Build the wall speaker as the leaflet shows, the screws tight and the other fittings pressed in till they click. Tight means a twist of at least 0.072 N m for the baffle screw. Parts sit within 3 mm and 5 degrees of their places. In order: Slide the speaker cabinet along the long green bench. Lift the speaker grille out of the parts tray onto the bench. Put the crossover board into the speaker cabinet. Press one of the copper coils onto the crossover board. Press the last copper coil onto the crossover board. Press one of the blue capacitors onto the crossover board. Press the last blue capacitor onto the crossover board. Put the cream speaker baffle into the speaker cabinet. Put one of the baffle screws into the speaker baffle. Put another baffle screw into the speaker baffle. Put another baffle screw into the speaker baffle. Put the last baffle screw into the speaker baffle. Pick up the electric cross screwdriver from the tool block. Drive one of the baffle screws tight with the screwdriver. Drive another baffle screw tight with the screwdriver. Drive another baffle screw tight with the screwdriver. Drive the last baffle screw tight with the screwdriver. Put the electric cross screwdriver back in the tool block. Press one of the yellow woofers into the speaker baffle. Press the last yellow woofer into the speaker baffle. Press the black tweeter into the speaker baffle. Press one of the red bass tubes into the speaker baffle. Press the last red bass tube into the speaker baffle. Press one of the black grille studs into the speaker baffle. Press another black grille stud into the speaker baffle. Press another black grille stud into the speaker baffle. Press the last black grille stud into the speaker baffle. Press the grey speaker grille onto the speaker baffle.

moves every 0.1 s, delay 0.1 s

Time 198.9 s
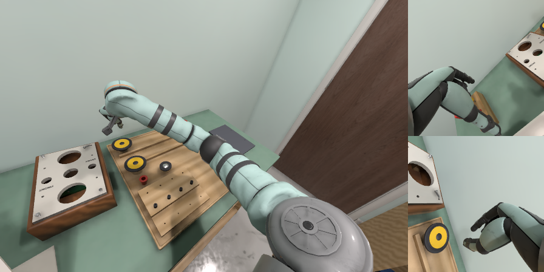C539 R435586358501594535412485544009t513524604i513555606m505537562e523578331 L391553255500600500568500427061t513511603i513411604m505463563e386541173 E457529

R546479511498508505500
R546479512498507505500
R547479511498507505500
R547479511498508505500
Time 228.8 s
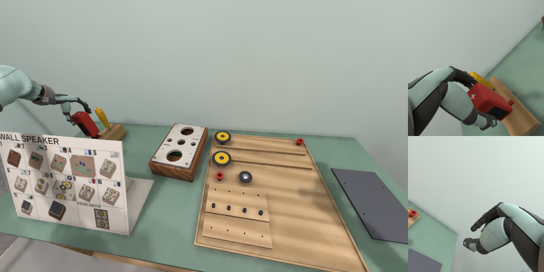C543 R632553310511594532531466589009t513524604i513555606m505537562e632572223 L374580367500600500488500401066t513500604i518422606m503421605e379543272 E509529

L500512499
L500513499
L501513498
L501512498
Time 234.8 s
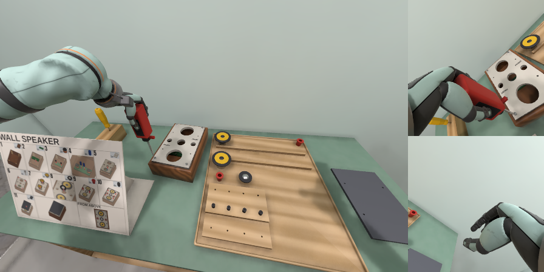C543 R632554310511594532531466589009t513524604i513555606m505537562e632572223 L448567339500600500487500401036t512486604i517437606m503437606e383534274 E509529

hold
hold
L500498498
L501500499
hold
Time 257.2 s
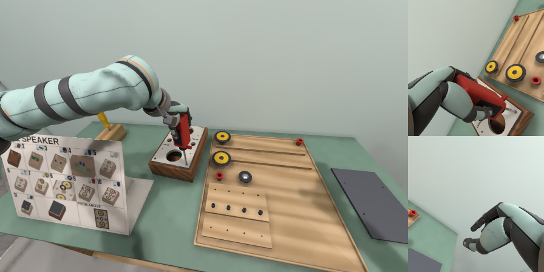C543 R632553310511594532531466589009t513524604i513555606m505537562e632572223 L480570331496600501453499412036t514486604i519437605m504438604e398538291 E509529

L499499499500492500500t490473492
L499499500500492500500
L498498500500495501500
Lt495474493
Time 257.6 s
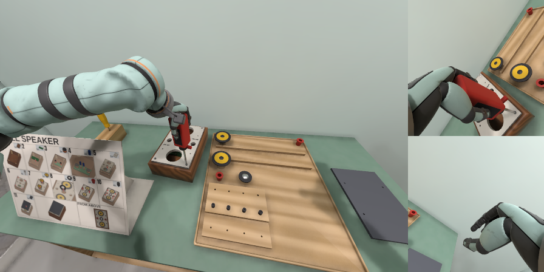C543 R632554310511594532531466589009t513524604i513555606m505537562e632572223 L480570331497600501465499406036t509485604i519437605m504437605e400536292 E509529

L498496499
L498494499t497474493
L498492499
L499490498
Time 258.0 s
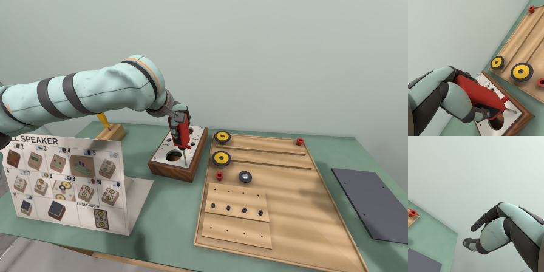C543 R632553309511594532531466589009t513524604i513555606m505537562e632571223 L480570331496600500466499406036t509486604i519437605m505436605e401535292 E509529

Lt499474493
L500493498
hold
L500495498500501500500t501474493
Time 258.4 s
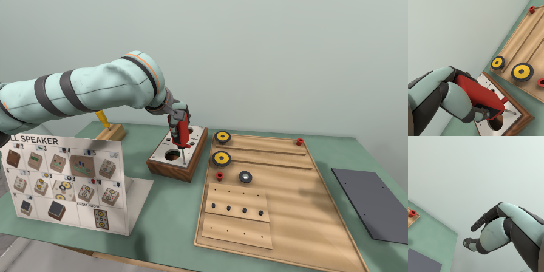C543 R632553309511594532531466589009t513524604i513555606m505537562e632571222 L480568331496600500466499406036t508486604i519437605m504436605e401534292 E509529

hold
hold
L499500498t502473493
L499505498
hold
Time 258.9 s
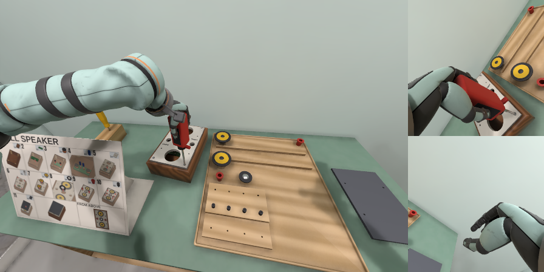C543 R632553309511594532531466589009t513524604i513555606m505537562e632571223 L480570331496600500465499406036t510486604i520437605m505436605e401535292 E509529

L500500499500501500500t503473493
L500500500500504500500
L499500499500508500500
L499500499500510500500
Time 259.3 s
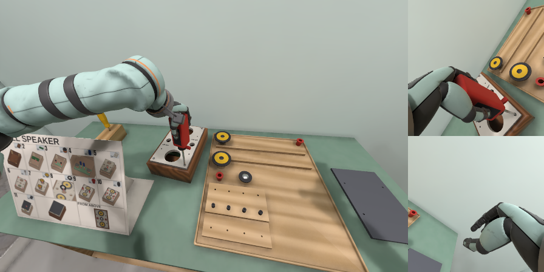C543 R632554310511594532531466589009t513524604i513555606m505537562e632572223 L480570331496600500461499408036t511486604i520437605m504437605e401536292 E509529

L499499499500510500500
hold
L499498498t501473492i498516496
L500496498
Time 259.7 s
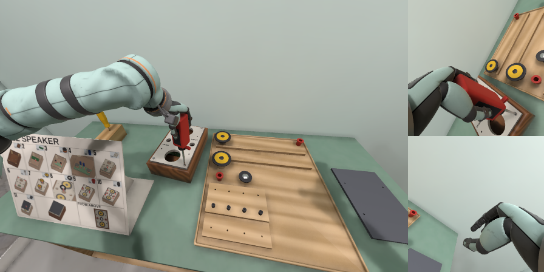C543 R632554310511594532531466589009t513524604i513555606m505537562e632572223 L480570331495600501452498412036t513486605i519437605m504437605e399538292 E509529

L500494499
L499492499
L499490499501501499500
hold
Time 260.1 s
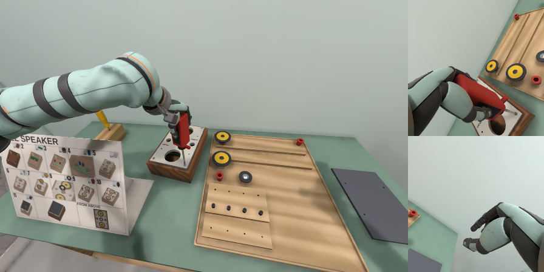C543 R632553309511594532531466589009t513524604i513555606m505537562e632571223 L480569331496600501452499412036t512486604i518437605m504437605e399537291 E509529

L499496498
hold
hold
L499503499t503473493
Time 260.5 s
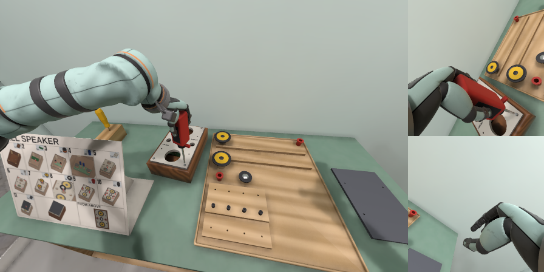C543 R632554310511594532531466589009t513524604i513555606m505537562e632572223 L480568331496600501451499413036t512486604i518437605m504437605e399537291 E509529

L499507498
L500505498
L500500499500499500500
L499500500500496500500
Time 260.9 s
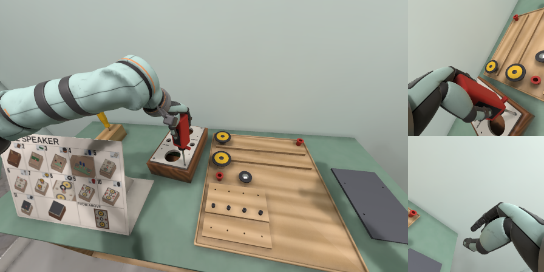C543 R632553310511594532531466589009t513524604i513555606m505537562e632572223 L480570331496600501452499412036t513486604i518437605m504437605e399538292 E509529

L499500500500493500500
L499498499500494500500
L499497499
L499495499
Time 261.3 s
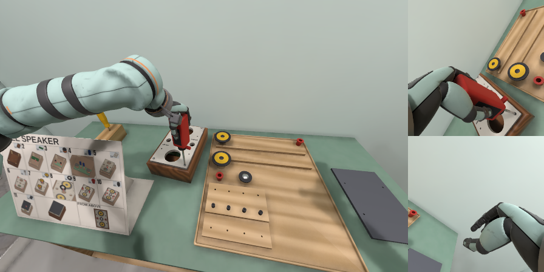C543 R632554310511594532531466589009t513524604i513555606m505537562e632572223 L480570331496600500459498409036t513486604i518437605m504437605e400537292 E509529

L499494499
L499492499
L499492499
L499494499
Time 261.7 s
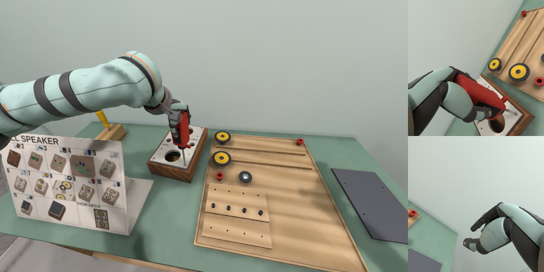C543 R632553310511594532531466589009t513524604i513555606m505537562e632572223 L480568331496600500459499409036t513486604i518437605m504437605e400536292 E509529

hold
hold
L501488504
L503479512
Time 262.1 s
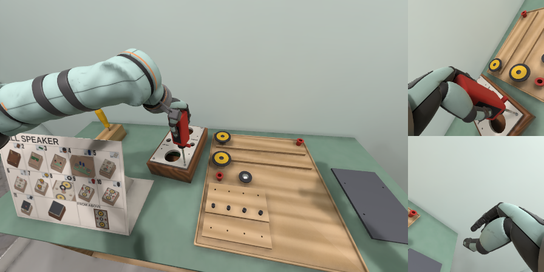C543 R632554310511594532531466589009t513524604i513555606m505537562e632572223 L480567331496600500459499409036t513486604i518437605m504437605e400535292 E509529

L506480527500500499500
L510486541
L511491549501499499500
L512495550501499499500
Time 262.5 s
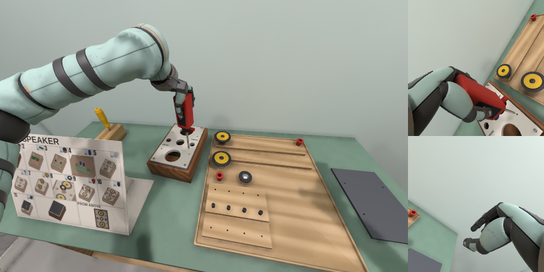C543 R632554310511594532531466589009t513524604i513555606m505537562e632572223 L484560346497600499459498409036t513486604i518437605m504437605e407534296 E509529

L512496550501499498500
L511496550
L511498549501499499500
L511502546
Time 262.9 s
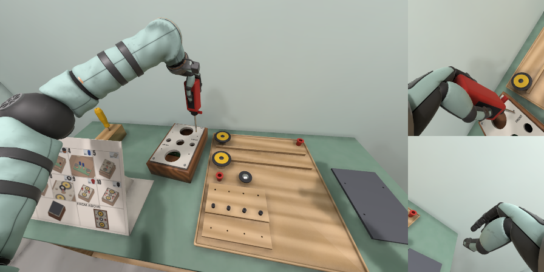C543 R632553309511594532531466589009t513524604i513555606m505537562e632571223 L489560369499600499460498408036t513486604i518437605m504437605e422537302 E509529

L508508534502499499500
L504513521
L500508510
hold
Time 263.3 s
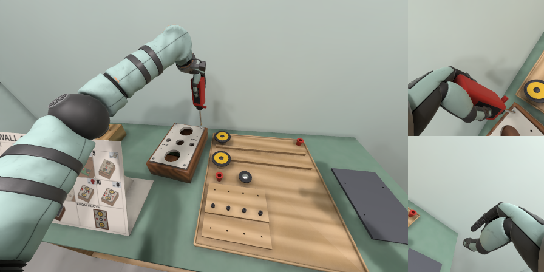C543 R631554309511594532531466589009t513524604i513555606m505537562e631571222 L492564383500600499461499408036t513486604i518437605m504437605e438539305 E509529

hold
L499498498
L499499499
L500503501
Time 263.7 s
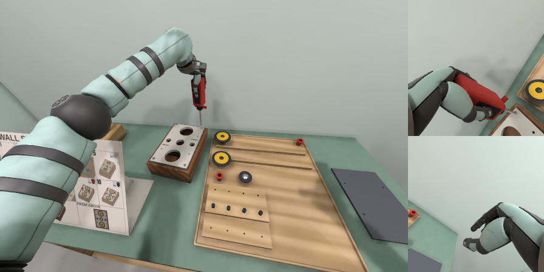C543 R632553309511594532531466589009t513524604i513555606m505537562e632571223 L492565383500600500461500408036t513486604i518437605m504437605e439540305 E509529

L500506503t503473492
L499504501
hold
hold
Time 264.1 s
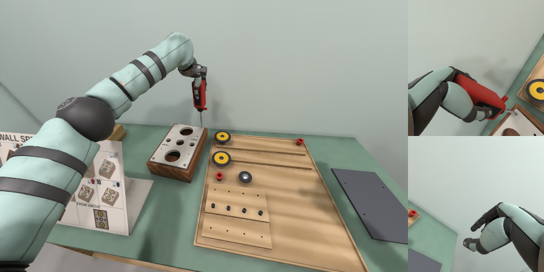C543 R632554309511594532531466589009t513524604i513555606m505537562e631571222 L493567384500600500461500408036t514486604i518437605m504437605e440541305 E509529

hold
L499497498
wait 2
L498498498
L497499498
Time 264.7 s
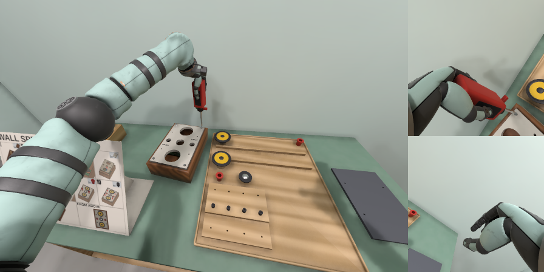C543 R632554309511594532531466589009t513524604i513555606m505537562e632571223 L493567384500600500461500408036t514486604i518437605m504437605e440541305 E509529

hold
L498499498
L499500498
L499500498
